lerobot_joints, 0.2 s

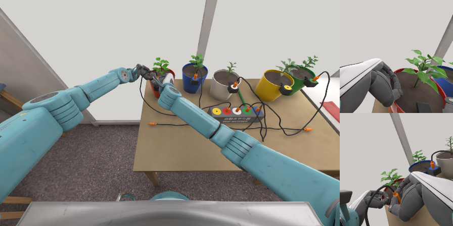R joints 46 -1 -53 75 -22 -54 135, 644 67 180, 60 68 -42, 73 -68 -6, 3, tips 18 33 106, 18 58 107, 7 45 63. L joints 71 16 -78 38 96 -15 35, 731 93 128, 22 -74 -64, -96 -27 -2, 0, tips 18 -40 106, 20 -49 107, 7 -45 63. Torso joints 326. Base. Head 0 54. Camera 133 0 593, 59 0 -81, 0 -100 0
{"right_j1.pos": 46.3, "right_j2.pos": -1.3, "right_j3.pos": -53.2, "right_j4.pos": 75.1, "right_j5.pos": -22.1, "right_j6.pos": -53.9, "right_j7.pos": 134.7, "right_grip.pos": 4, "right_thumb_x.pos": 17.9, "right_thumb_y.pos": 33.4, "right_thumb_z.pos": 106.5, "right_index_x.pos": 18.4, "right_index_y.pos": 58.2, "right_index_z.pos": 107.4, "right_middle_x.pos": 6.6, "right_middle_y.pos": 45.4, "right_middle_z.pos": 62.8, "left_j1.pos": 71.4, "left_j2.pos": 15.6, "left_j3.pos": -78.4, "left_j4.pos": 37.8, "left_j5.pos": 95.8, "left_j6.pos": -15.5, "left_j7.pos": 35.4, "left_grip.pos": 0, "left_thumb_x.pos": 17.9, "left_thumb_y.pos": -39.5, "left_thumb_z.pos": 106.0, "left_index_x.pos": 19.6, "left_index_y.pos": -49.1, "left_index_z.pos": 107.0, "left_middle_x.pos": 6.5, "left_middle_y.pos": -45.3, "left_middle_z.pos": 63.0, "t1.pos": 326.3, "forward.pos": 0.0, "left.pos": 0.0, "turn_left.pos": 0.0, "pan.pos": 0.0, "tilt.pos": 53.9}

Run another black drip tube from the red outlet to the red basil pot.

{"right_j1.pos": 46.1, "right_j2.pos": -1.3, "right_j3.pos": -53.3, "right_j4.pos": 74.8, "right_j5.pos": -22.3, "right_j6.pos": -53.6, "right_j7.pos": 134.8, "right_grip.pos": 0, "right_thumb_x.pos": 19.3, "right_thumb_y.pos": 41.4, "right_thumb_z.pos": 103.5, "right_index_x.pos": 19.9, "right_index_y.pos": 50.2, "right_index_z.pos": 102.8, "right_middle_x.pos": 6.7, "right_middle_y.pos": 45.4, "right_middle_z.pos": 62.2, "left_j1.pos": 70.5, "left_j2.pos": 15.0, "left_j3.pos": -76.9, "left_j4.pos": 36.5, "left_j5.pos": 97.4, "left_j6.pos": -16.4, "left_j7.pos": 32.7, "left_grip.pos": 0, "left_thumb_x.pos": 20.0, "left_thumb_y.pos": -55.0, "left_thumb_z.pos": 96.6, "left_index_x.pos": 22.6, "left_index_y.pos": -36.7, "left_index_z.pos": 98.4, "left_middle_x.pos": 6.5, "left_middle_y.pos": -45.3, "left_middle_z.pos": 62.9, "t1.pos": 325.9, "forward.pos": 0.0, "left.pos": -0.2, "turn_left.pos": 0.0, "pan.pos": 0.0, "tilt.pos": 53.9}
